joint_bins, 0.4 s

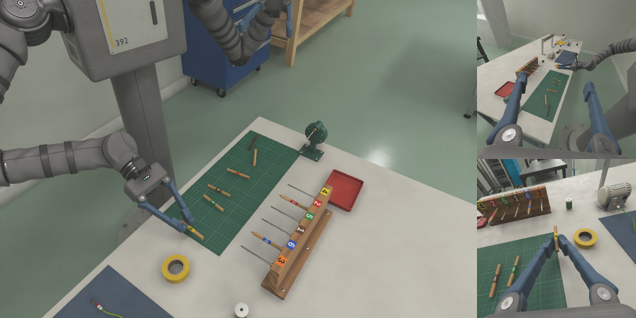R joints 43 53 -85 127 1 -75 -70, 534 -163 62, 90 17 -41, 18 -98 0, 6. L joints -7 30 60 142 -100 116 -65, 301 297 338, 52 -81 -26, -85 -53 -5, 124. Camera 937 -356 697, -54 48 -70, 65 76 2

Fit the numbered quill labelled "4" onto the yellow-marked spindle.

118 78 131 120 136 89 122 0 128 128 128 128 128 128 128 255
